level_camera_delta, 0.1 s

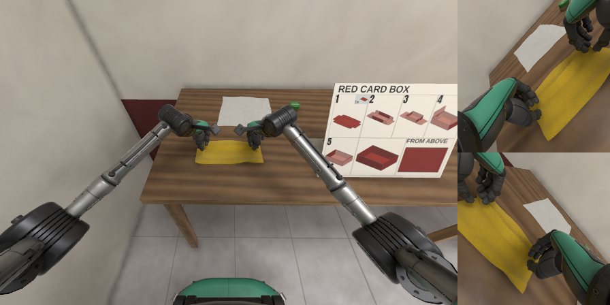R 92 465 446, 2 100 0, -26 0 97, 6, tips 16 37 123, 21 58 125, 4 59 125, -12 62 122, -28 63 109. L -95 466 449, 0 100 0, -27 0 -96, 13, tips 15 -32 124, 21 -60 126, 4 -61 125, -12 -61 122, -27 -63 109. Base. Head 0 42. Camera 1305, 0 75 66, 100 0 0

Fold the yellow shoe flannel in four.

R499506497500500500507t499495502i500503501m500502501r500500500l500500500 L500506497500500500499t500500500i500500500m500500500r500500500l500500500 B500500500 E499500
